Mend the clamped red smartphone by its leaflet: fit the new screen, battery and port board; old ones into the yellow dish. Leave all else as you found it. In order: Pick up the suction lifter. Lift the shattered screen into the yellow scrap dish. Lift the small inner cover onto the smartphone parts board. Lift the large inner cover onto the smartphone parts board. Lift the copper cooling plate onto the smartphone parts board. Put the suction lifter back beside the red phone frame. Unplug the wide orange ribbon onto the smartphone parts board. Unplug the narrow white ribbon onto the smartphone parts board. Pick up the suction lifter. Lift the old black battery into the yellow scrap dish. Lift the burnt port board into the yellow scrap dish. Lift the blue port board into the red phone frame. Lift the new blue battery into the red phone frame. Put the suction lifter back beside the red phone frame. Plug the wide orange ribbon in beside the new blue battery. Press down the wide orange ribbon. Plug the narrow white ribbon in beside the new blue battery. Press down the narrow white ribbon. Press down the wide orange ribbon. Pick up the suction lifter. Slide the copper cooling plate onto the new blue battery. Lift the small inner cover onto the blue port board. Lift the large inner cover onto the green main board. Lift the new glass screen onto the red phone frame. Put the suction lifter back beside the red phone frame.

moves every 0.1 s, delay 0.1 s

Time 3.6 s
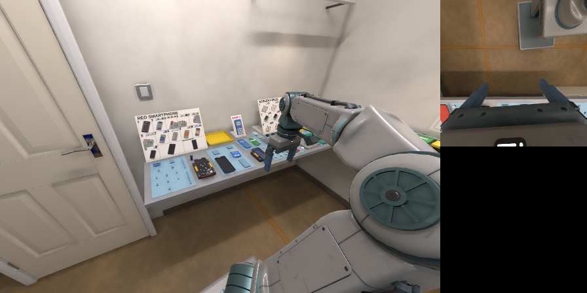C532 R555591361500600501412501453110e550532272 E472532

hold
B501500497
B502500491
B504500481
B506500470
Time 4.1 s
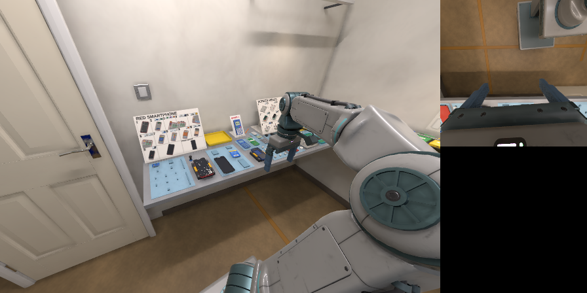C532 R555591361500600501412501453110e550532272 E472532

B508500459
R501500500 B509500451
B511499444
B512499437
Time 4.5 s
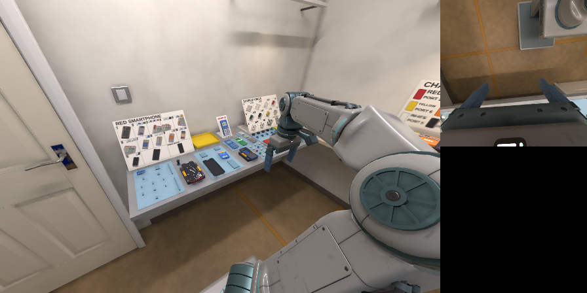C532 R556591361500600501412501453110e550532273 E472532

B514499431
B515499426
B516499421
R500500500 B516499417
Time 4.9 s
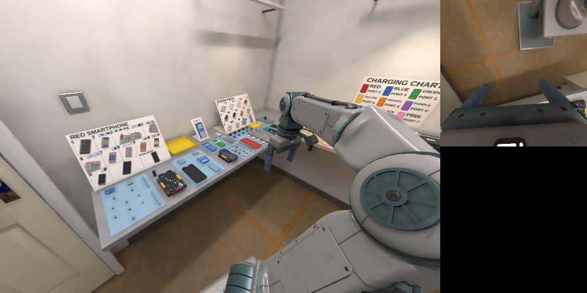C532 R556591361500600501412501453110e551532272 E472532

B517498415
B517498414
B517498415
B516498417
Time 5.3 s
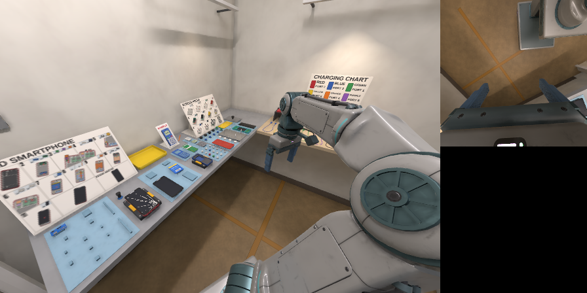C532 R556591361500600501412501453110e551532272 E472532

B516498420
B515499424
B515499430
B513499435
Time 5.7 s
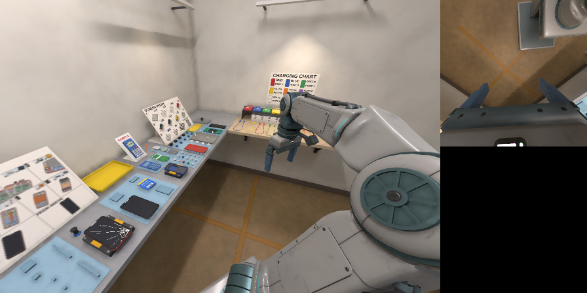C532 R556591361500600501412500453110e551532272 E472532

B512499441
B510499449
B508499457
B506499466
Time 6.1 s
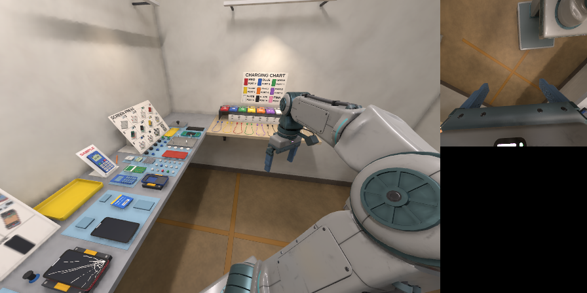C532 R556591361500600501412500453110e551532272 E472532

R500500500 B505499476
R499500500 B503499486
B503499496
B508499509
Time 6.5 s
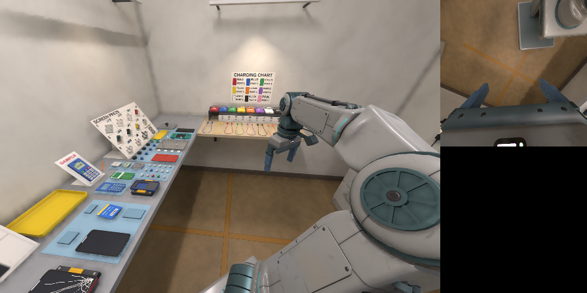C532 R556591361500600501412500453110e550532272 E472532

B518500524
R498500502 B530501543
B541502558
R498500502 B549503568
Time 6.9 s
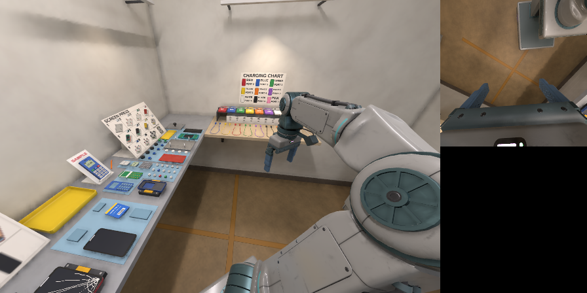C532 R555590361500600501412500453110e551532270 E472532

B555504575
B558505580
R499500500 B559505580
B557505576
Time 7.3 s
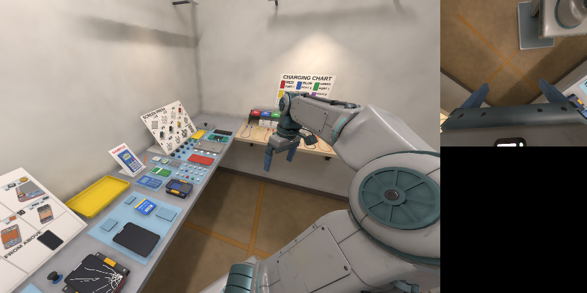C532 R555591361500600501412500453110e552532269 E472532

B553504568
B546503559
B536503546
B525502533
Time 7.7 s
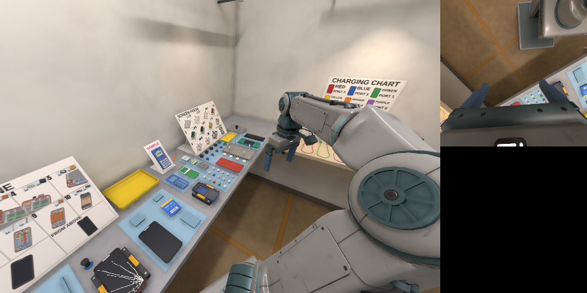C532 R555591361500600500412501453110e551532270 E472532

B513501515
R502500498
hold
hold
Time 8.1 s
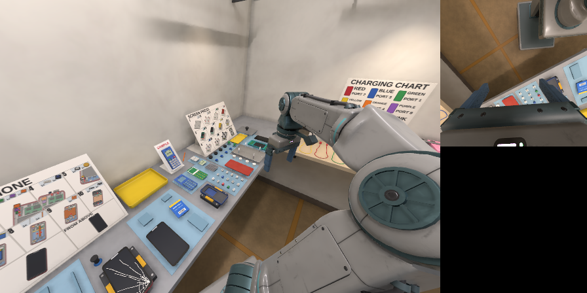C532 R555591361500600501412501453110e550532273 E472532

hold
hold
hold
E509504
E533514
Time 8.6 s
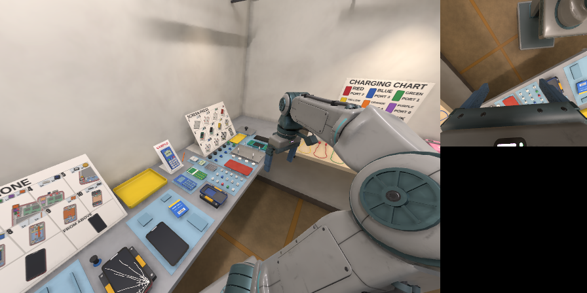C532 R555591361500600501412501453110e550532272 E472532

E566528
E601543
E626554
E639559
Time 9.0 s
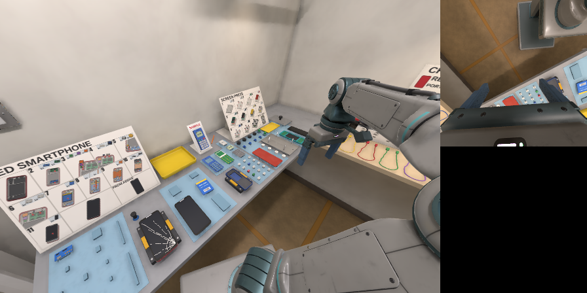C539 R590588340500600501402501479110e560530257 E488539

E635557
E617549
E585536
hold
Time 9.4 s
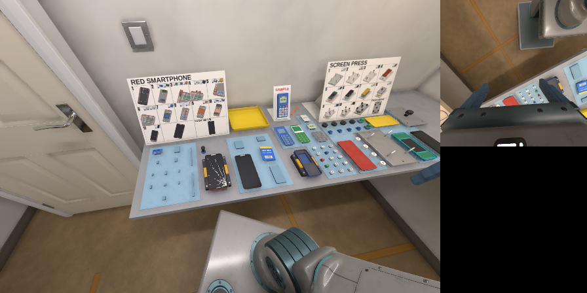C552 R634584279501600500406501534110e566525223 E519552

hold
hold
R500500499
hold
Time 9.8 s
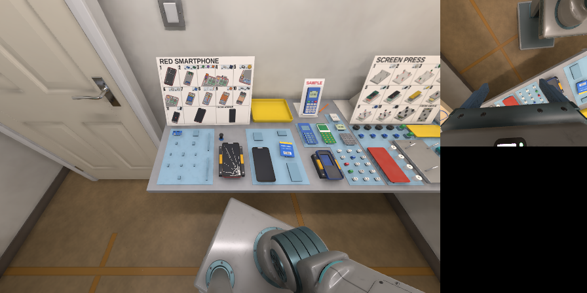C555 R639583264501600500410501544110e564524216 E526555

hold
hold
R495500504500500500460
R488500509500500500460
R476500516500499500460
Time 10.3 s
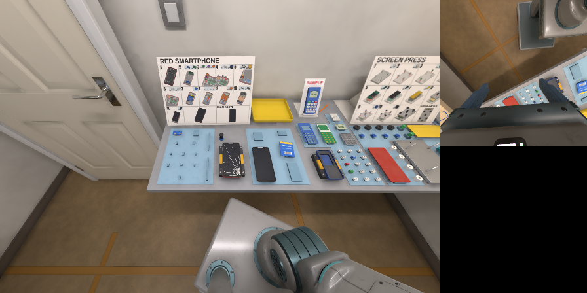C555 R638583264501600500410500544099e564524216 E526555

R466501523500498500466
R458502528500497500500e490502491
R454504532500496500500e493502491
R452505533500495501500e495502493
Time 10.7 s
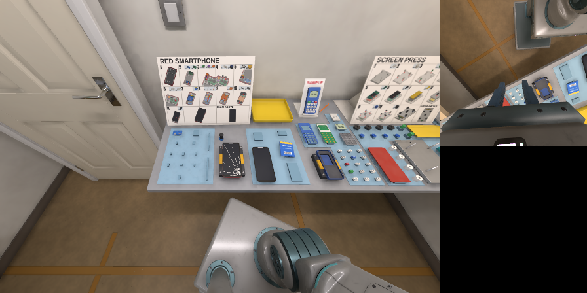C555 R626583273501600500409501542036e559524214 E526555

R452506533500495501500e497500498
R452506533500495501500e498500501
R452507533500495500500e499498504
R451509533500495501500e500497508
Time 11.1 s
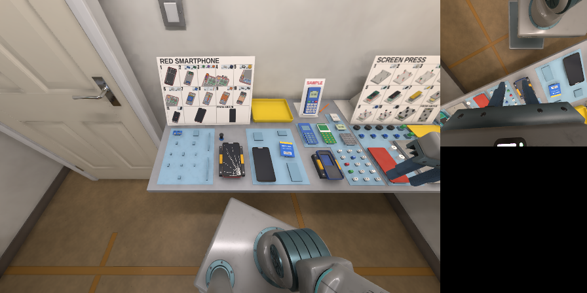C555 R606585287501600500407501536036e557524213 E526555

R452510533500495501500e500496512
R453510533501495501500e500495515
R452511534501495501500e500494519
R452512533501495501500e499493523
